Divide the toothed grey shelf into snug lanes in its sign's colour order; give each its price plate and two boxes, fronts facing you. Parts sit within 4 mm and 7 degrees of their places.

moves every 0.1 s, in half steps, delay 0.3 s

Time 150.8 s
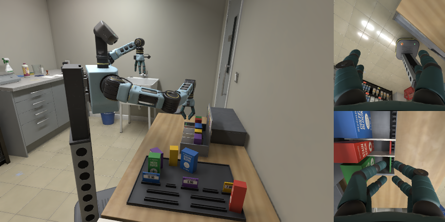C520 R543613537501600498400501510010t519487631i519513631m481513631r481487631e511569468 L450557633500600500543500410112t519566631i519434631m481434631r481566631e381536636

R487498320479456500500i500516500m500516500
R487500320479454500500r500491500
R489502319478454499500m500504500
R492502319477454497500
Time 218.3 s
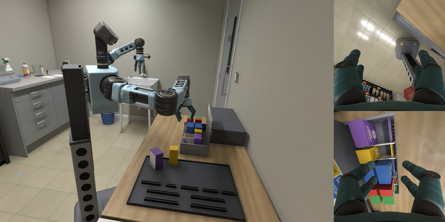C520 R533607500510599493406512533063t518459631i519539631m481539631r481461632e502561428 L450557632500600500543500410112t519566631i519434631m481434631r481566631e381536635

R401526354492552518500
R403526353494552517500
R404526355495552519500
R408528362497548518500e348464434
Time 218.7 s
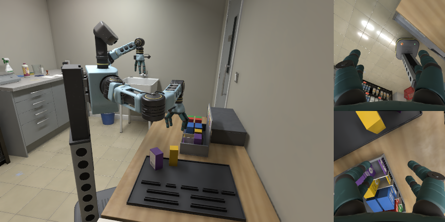C520 R518610477501599488418507557074t518455631i519545631m481545631r481455631e486559410 L450557632500600500543500410112t519566631i519434631m481434631r481566631e381536635

R417530377497544515500e360470454
R437534407498532513500
R457532442500522507500
R477524469
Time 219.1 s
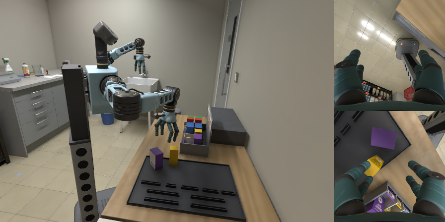C520 R504615454488599487436502577074t518455631i519545631m481545631r481455631e463553398 L450557632500600500543500410112t519566631i519434631m481434631r481566631e381536635

hold
hold
hold
hold
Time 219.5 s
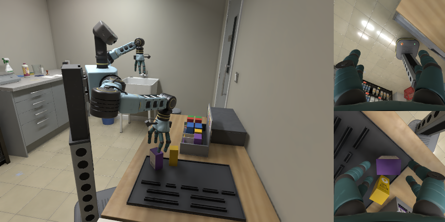C520 R497619444483598489445500584074t518455631i519545631m481545631r481455631e454551397 L450557632500600500543500410112t519566631i519434631m481434631r481566631e382536635

R497508499498500501500
R497518499498502501500
R497534499
R497546499
R496548498
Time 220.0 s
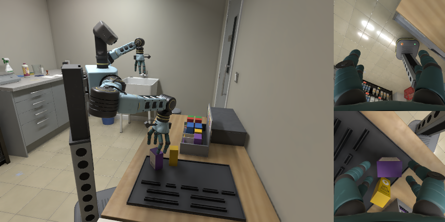C520 R497620444483598489446500584074t518455631i519545631m481545631r481455631e455551397 L450557632500600500543500410112t519566631i519434631m481434631r481566631e381536635

R497540499t500506500i500494500m500494500r500505500
R497526499t500511500m500490500r500511500
Rt500505500m500490500
Rt500505500i500495500m500495500r500504500
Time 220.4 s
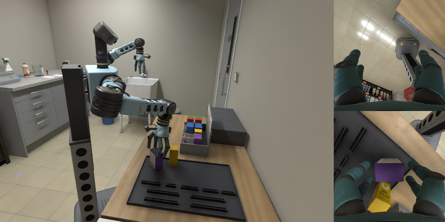C520 R497627444482598488446500584074t518455631i519545631m481545631r481455631e457551397 L450557632500600500543500410112t519566631i519434631m481434631r481566631e381536635

R497500499t500499500i500495500m500501500r500499500
Rt500502500i500497500m500497500r500503500
Rt500505500i500493500m500492499r500509499
Rt500509499i500489499m500486498r500515498
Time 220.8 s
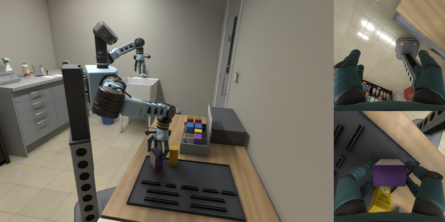C520 R497629444482598488446500584060t518462631i519538631m481538631r481461631e457551397 L450557632500600500543500410112t519566631i519434631m481434631r481566631e381536635

R497496499t500510499i500487499m500485498r500515498
R497482499t500509499
R497462499t500508499
R498428501
R500398500
R502374503500494500500e482504497
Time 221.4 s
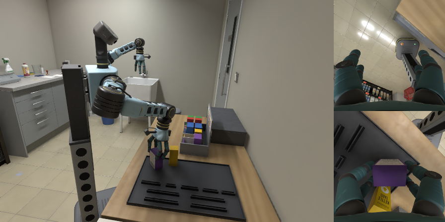C520 R497628444482598488446500584057t518464631i519537631m481537631r481464631e456551397 L450557632500600500543500410112t519566631i519434631m481434631r481566631e381536635

R507366508500486500500e499510498
R518370519500464500500e535518505
R534384531500442500500
R552422549501414502500
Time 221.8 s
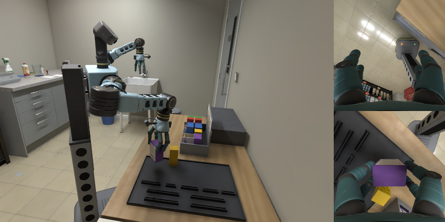C520 R497613444483598488445500584057t518464631i519537631m481537631r481464631e453551397 L450557632500600500543500410112t519566631i519434631m481434631r481566631e382536635

R565460559499394503500
R573490569498380501500
R574504571500376500500
R575510572502374499500
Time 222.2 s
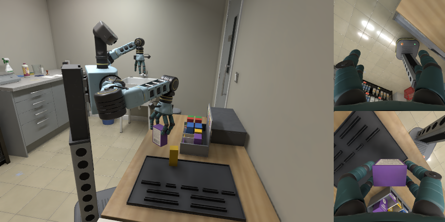C520 R503596449487598484421500562057t518464631i519537631m481537631r481464631e466553399 L450557632500600500543500410112t519566631i519434631m481434631r481566631e382536635

R574510571502372499500
R575512570502372499500
R577512569501372497500
R577512569501372497500
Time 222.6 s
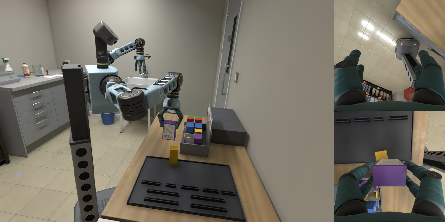C520 R515597460499598479400499500057t518464631i519537631m481537631r481464631e481556406 L450557632500600500543500410112t519566631i519434631m481434631r481566631e381536635

R577512569501372497500
R573510566502378499500e538506533
R568510560502386499500
R553506548502410499500
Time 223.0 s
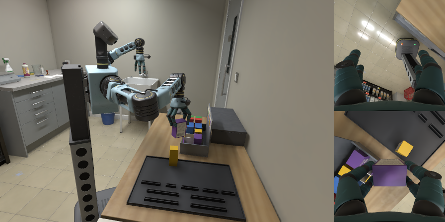C520 R528599471513598484424499436057t518464631i519537631m481537631r481464631e489558413 L450557632500600500543500410112t519566631i519434631m481434631r481566631e381536635

R538506533501434497500
R523502519501462497500
hold
R502498503502492499500
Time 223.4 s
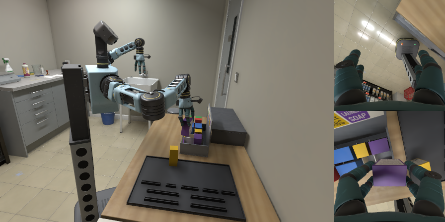C520 R538600481519598494472499404057t518464631i519537631m481537631r481464631e494559417 L450557632500600500543500410112t519566631i519434631m481434631r481566631e381536635

R498498501502498499500
hold
hold
R498508501499500498500
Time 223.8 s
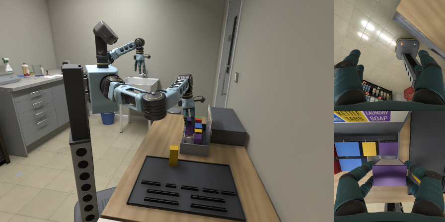C520 R540601483520598496484500401057t518464631i519537631m481537631r481464631e494559418 L450557632500600500543500410112t519566631i519434631m481434631r481566631e381536635

R498518501499498498500
R498538501
R500550500
R499546498
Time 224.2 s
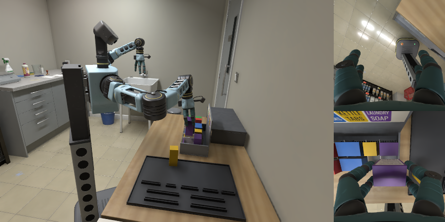C520 R540602483521598496484500401057t518464631i519537631m481537631r481464631e494560418 L450557632500600500543500410112t519566631i519434631m481434631r481566631e381536635

R497536499
R497526499501500497500
R496524500
R497528499
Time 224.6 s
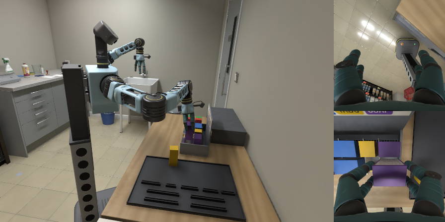C520 R541609483521598496485499401057t518464631i519537631m481537631r481464631e494561417 L450557632500600500543500410112t519566631i519434631m481434631r481566631e381536635

R497532499
R497544499
R497552499
R497554499500500500500
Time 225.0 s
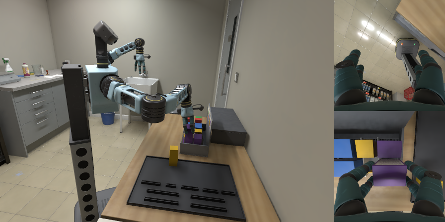C520 R541614483522598496485500401057t518464631i519537631m481537631r481464631e493562417 L450557632500600500543500410112t519566631i519434631m481434631r481566631e381536635

R497548499
R496540498
R497530499
hold
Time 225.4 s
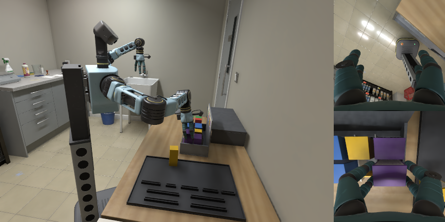C520 R541622483521598496485500401057t518464631i519537631m481537631r481464631e493564417 L450557632500600500543500410112t519566631i519434631m481434631r481566631e381536635

R497508499
hold
hold
R499498498
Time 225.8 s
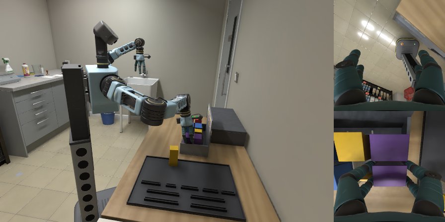C520 R541626483522598496485500401057t518464631i519537631m481537631r481464631e493565418 L450557632500600500543500410112t519566631i519434631m481434631r481566631e381536635

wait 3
Rt500507499i500489498m500488498r500512498
R498500501t500503500i500495500m500495500r500505500
Rt500499500i500501500m500501500r500499500
Rt500497500i500503500m500503500r500497500
Rt500495500i500504500m500504500r500495500
hold
Rt500497500i500502500
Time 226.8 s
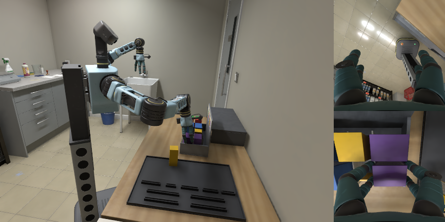C520 R541626483522598496485500401060t518463631i519539631m481539631r481463631e493565418 L450557632500600500543500410112t519566631i519434631m481434631r481566631e381536635

hold
hold
R498486497
R498470497
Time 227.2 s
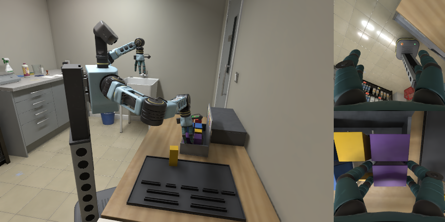C520 R541626483522598496485500401067t518459631i519542631m481542631r481459631e493565418 L450557632500600500543500410112t519566631i519434631m481434631r481566631e381536635

R497438495500504500500
R493410492501508502500
R478412471501536506500
R461436444504570511500t500504500i500496500m500497500r500503500
R445474421506600515500t500505500i500495500m500495500r500505500
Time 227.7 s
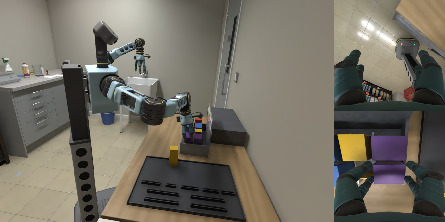C520 R541621483522598496484500401067t518458631i519542631m481542631r481459631e493563417 L450557632500600500543500410112t519566631i519434631m481434631r481566631e381536635

R436504406509616516500t500505500
R432522399511624515500t500501500i500499500m500499500r500501500
R431530397513626514500t500505500i500493500m500494500r500506500
R432530403516622512500t500502500i500498500m500498500r500502500
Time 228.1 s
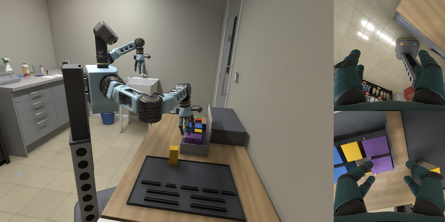C520 R535611475514599493450501413060t518462631i519539631m481539631r481461631e487560411 L450557632500600500543500410112t519566631i519434631m481434631r481566631e381536635

R438528409517614509500t500505499i500492499m500492499r500508499
R448522426513592506500t500499500i500501500m500500499r500499500e414468464
R462516446509566504500i500501500m500501500r500499500e432478475
R476510467505540501500e461488488
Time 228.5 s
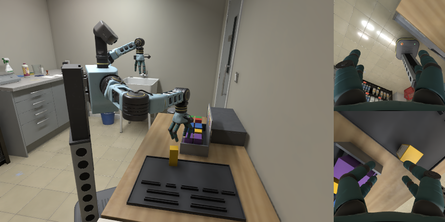C520 R524616459503600495407501463053t518466631i519535631m481535631r481465631e472553402 L450557632500600500543500410112t519566631i519434631m481434631r481566631e381536635

hold
hold
hold
hold
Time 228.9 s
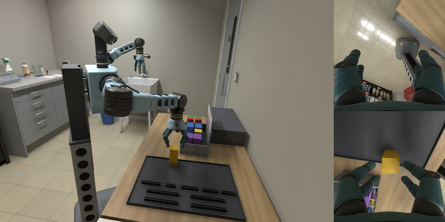C520 R518619451500600500400500499054t518465631i519535631m481535631r481465631e463550399 L450557632500600500543500410112t519566631i519434631m481434631r481566631e381536635

R497510499
R497522499500502500500
R497534499
R499536498t500506500i500494500m500494500r500506500
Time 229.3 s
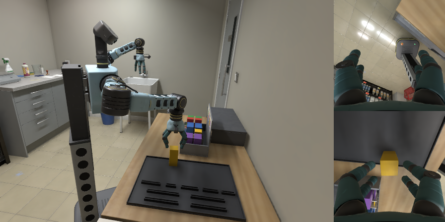C520 R518619450500600500400500501054t518465631i519535631m481536631r481465631e463550399 L450557632500600500543500410112t519566631i519434631m481434631r481566631e381536635

R499526498t500501500i500498500m500498500r500502500
R497516499t500505499i500492499m500492499r500508499
Rt500505500i500495500m500495500r500505500
Ri500495500m500495500r500505500
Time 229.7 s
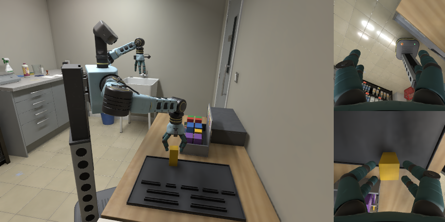C520 R518624450500600500400500502048t518468631i519532631m481533631r481468631e465550399 L450557632500600500543500410112t519566631i519434631m481434631r481566631e381536635

Rt500504500i500496500m500495500r500505500
Rt500501500i500499500m500499500r500502500
Rt500503500i500494499m500494499r500506499
Rt500507498i500489497m500489497r500511497
